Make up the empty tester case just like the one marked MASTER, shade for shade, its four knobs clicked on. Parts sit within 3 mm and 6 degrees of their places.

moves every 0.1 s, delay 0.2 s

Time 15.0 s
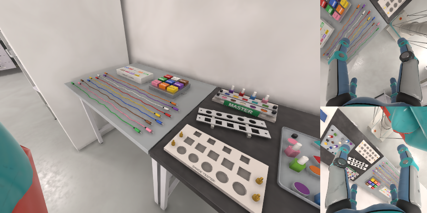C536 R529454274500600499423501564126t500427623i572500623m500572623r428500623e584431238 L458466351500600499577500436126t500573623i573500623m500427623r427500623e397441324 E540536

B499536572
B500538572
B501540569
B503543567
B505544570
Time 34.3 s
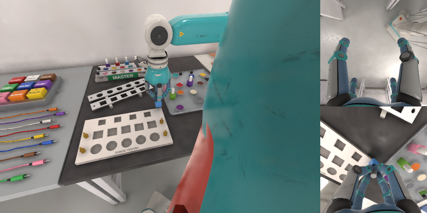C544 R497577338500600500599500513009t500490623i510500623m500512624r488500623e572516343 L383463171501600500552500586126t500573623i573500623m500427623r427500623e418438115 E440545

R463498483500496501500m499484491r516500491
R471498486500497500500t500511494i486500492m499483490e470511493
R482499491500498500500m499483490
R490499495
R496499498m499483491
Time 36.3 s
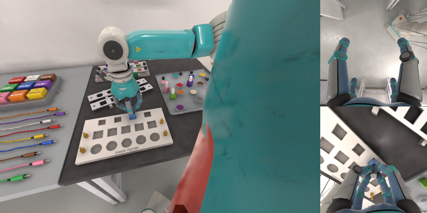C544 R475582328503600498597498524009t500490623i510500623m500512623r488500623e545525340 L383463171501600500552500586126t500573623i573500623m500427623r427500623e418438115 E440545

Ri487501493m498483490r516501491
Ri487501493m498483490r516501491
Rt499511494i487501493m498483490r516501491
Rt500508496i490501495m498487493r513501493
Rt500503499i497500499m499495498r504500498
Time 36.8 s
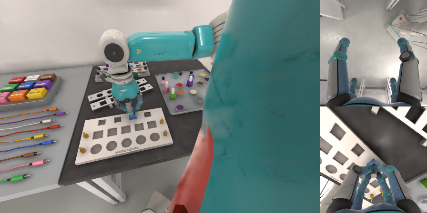C544 R475583328503600498597498524009t500490623i510500623m500512623r488500623e545526339 L383463171501600500552500586126t500573623i573500623m500427623r427500623e418438115 E440545

Rt500499500i501500500m500501500r499500500
Rt500498500i502500500m500502500r498500500
Rt500497500i503500500m500503500r497500500
Rt500496500i504500500m500504500r496500500
Rt500488500i512500500m500511500r489500500
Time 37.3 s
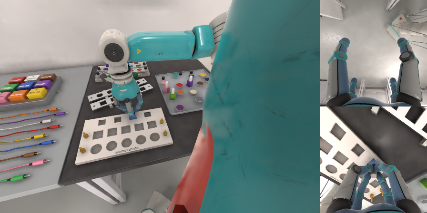C544 R475583328503600498597498524013t500488624i512500623m500514624r486500624e545526339 L383463171501600500552500586126t500573623i573500623m500427623r427500623e418438115 E440545

Rt500486500i514500500m500512500r488500500
R500499499499500500500t500489499m500510499
hold
R500499500500500500500
Rt500499500m500501500
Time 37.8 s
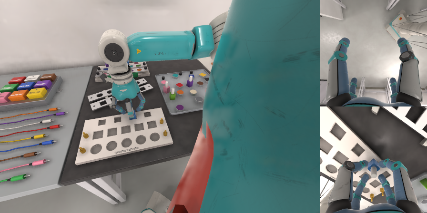C544 R475583328503600497597498524039t500474623i526500623m500526623r474500624e545526339 L383463171501600500552500586126t500573623i573500623m500427623r427500623e418438115 E440545

hold
hold
hold
R501498499
R501497499
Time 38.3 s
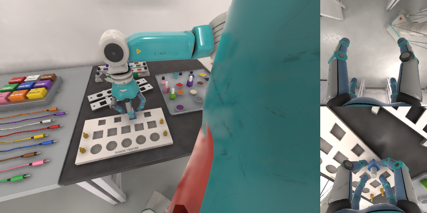C544 R475583328503600498597498524042t500472623i527500623m500528623r473500624e545526339 L383463171501600500552500586126t500573623i573500623m500427623r427500623e418438115 E440545

R501495500
R500492500
R501487501
R504483502500501500500
R512481506500503500500
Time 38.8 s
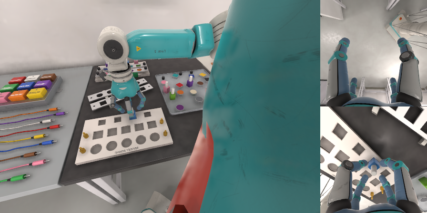C544 R475581328503600498597498524042t500472623i527500623m500528623r473500624e545525340 L383463171501600500552500586126t500573623i573500623m500427623r427500623e418438115 E440545

R522481512500505500500
R532486518501507500500
R539491522501509500500e542488504
R542495524500510501500e546487501
R543498524500510501500
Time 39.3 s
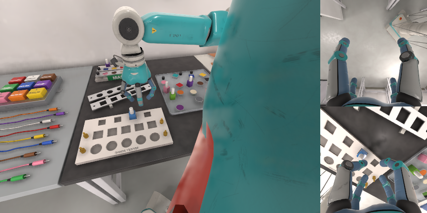C544 R486572334502600498599498515042t500472623i527500623m500528623r473500624e555521344 L383463171501600500552500586126t500573623i573500623m500427623r427500623e418438115 E440545

R543499524501510500500
R542500524501510500500
R542502524500510500500
R542503525500510500500
R542504525501510500500e533482489
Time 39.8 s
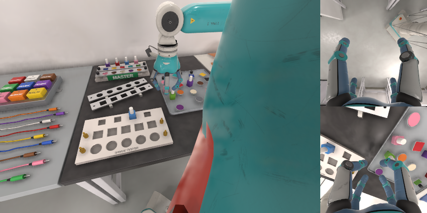C544 R510572347501600499600499495042t500472623i527500623m500528623r473500624e579511343 L383463171501600500552500586126t500573623i573500623m500427623r427500623e418438115 E440545

R542505524501510500500
R541507523500510501500
R538510523501510501500
R530515518501508500500
R520518512500505500500
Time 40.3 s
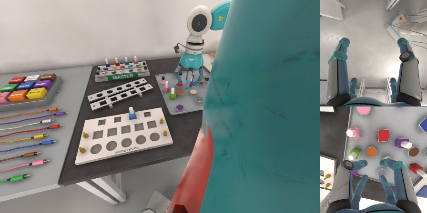C544 R533576360500600499597500476042t500472623i527500623m500528623r473500624e596500337 L383463171501600500552500586126t500573623i573500623m500427623r427500623e418438115 E440545

R509515506
R503510501
R500504500
hold
R500499500
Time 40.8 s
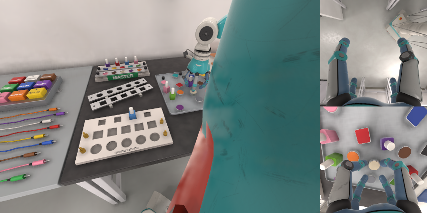C544 R541583365500600499595500470042t500472623i528500623m500528623r473500624e599501334 L383463171501600500552500586126t500573623i573500623m500427623r427500623e418438115 E440545

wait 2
R502502499
R504505498
R503508498
R501511499
R500511500
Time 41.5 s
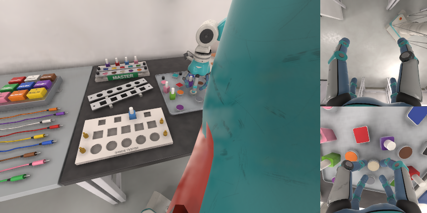C544 R542585364500600500595500470042t500472623i527500623m500528623r473500624e600502333 L383463171501600500552500586126t500573623i573500623m500427623r427500623e418438115 E440545

R500510500
R501507500
R500503500
hold
hold
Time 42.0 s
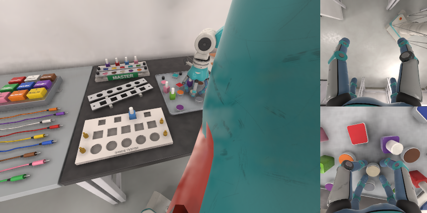C544 R542591364500600499595500470042t500472623i527500623m500528623r473500624e598505332 L383463171501600500552500586126t500573623i573500623m500427623r427500623e418438115 E440545

hold
Rt500505500i495500500m500495500r506500499
hold
Rt500505500i495500500m500495500r506500500
Rt500505500i495500500m500495500r505500500
Rt500505500i495500500m500495500r505500500
Rt500505500i497500500m500495500r506500500
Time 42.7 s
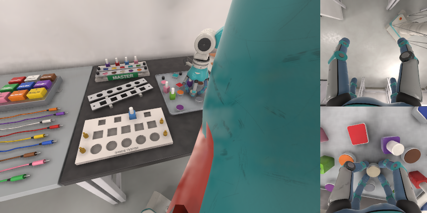C544 R542591364500600500595500470033t500477623i523500623m500524623r478500623e598505332 L383463171501600500552500586126t500573623i573500623m500427623r427500623e418438115 E440545

Rt500504498i492500497m500493497r508500497
Rt500513493i480500489m500481490r519500489
Rt500520488i470500481m500471482r529500481
Rt500522487i469500480m500470481r530500480
R500497500t500521488
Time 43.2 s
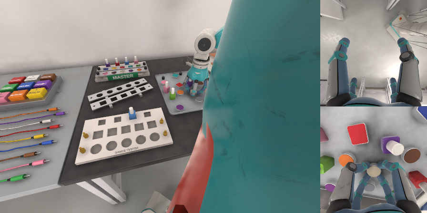C544 R542591364500600500595500470026t500480623i520500623m500520623r481500623e598505332 L383463171501600500552500586126t500573623i573500623m500427623r427500623e418438115 E440545

R500494500t500520488
R500490499
R500484499
R496479495
R490476488
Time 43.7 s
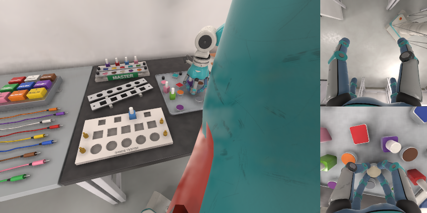C544 R541588364500600500595500470025t500481622i520500623m500520622r481500623e599504332 L383463171501600500552500586126t500573623i573500623m500427623r427500623e418438115 E440545

R481478480e498501501
R472484471
R465491466
R464496465
R464498464
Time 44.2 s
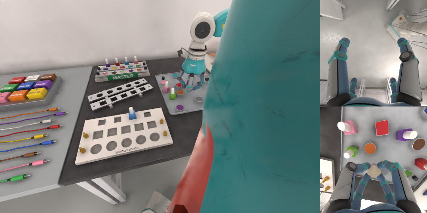C544 R533578356500600500595500470025t500481622i520500623m500520622r481500623e598503334 L383463171501600500552500586126t500573623i573500623m500427623r427500623e418438115 E440545

R465499464
R464500464
R464502464500500500500e465532494
R464502465e463532491
R464502465
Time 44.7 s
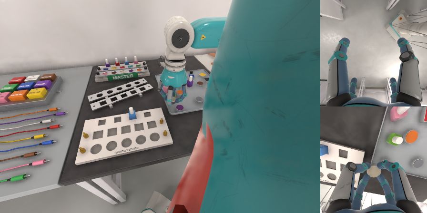C544 R510578335500600500595500470025t500481622i520500623m500520622r481500623e584516335 L383463171501600500552500586126t500573623i573500623m500427623r427500623e418438115 E440545

R464503464e459521496
R464503464e455511505
R464504464e452503510
R464505465499501500500e451503505
R467505468e454502500
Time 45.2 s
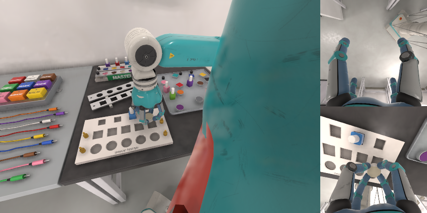C544 R490580315500600500596500471025t500481622i520500623m500520622r481500623e562529333 L383463171501600500552500586126t500573623i573500623m500427623r427500623e418438115 E440545

R473505473e463504495
R482505481
R491505490
R496503496
R499501499
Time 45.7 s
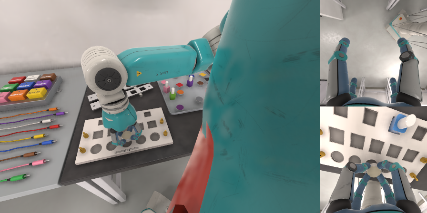C544 R475583301500600500595500470025t500481622i520500623m500520622r481500623e541531333 L383463171501600500552500586126t500573623i573500623m500427623r427500623e419438115 E440545

hold
hold
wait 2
R500501499501500499500
R500504499
R499509499
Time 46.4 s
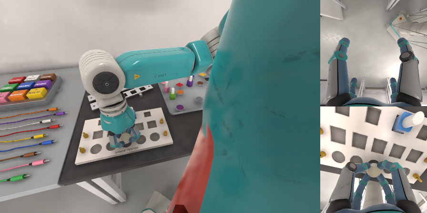C544 R474584301500600500595500470025t500481622i520500623m500520622r481500623e540532332 L383463171501600500552500586126t500573623i573500623m500427623r427500623e418438115 E440545

R500511499
R501508500
R501504500
hold
hold
